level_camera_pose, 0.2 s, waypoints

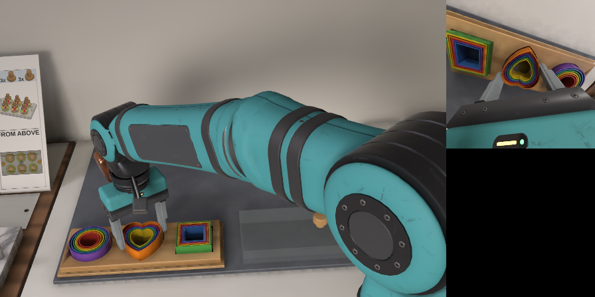R -191 684 728, 0 100 0, -85 0 -52, 74. Camera 734, -3 57 82, 100 6 0
R452671432500600500415500448074

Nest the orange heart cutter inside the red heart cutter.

R452672432500600500415500448065
